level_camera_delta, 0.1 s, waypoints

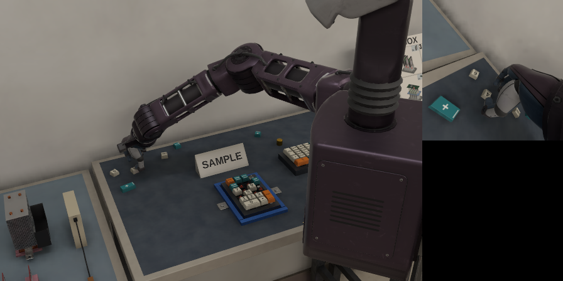R -232 741 1097, -2 100 2, -57 -3 82, 19, tips 14 17 91, 14 62 92, 5 37 62, -8 33 56, -18 33 50. Base. Camera 758, -2 52 85, 100 4 0

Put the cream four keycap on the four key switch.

R499504500500500500499t500500500m500500499r500500500l500500500 B500500500
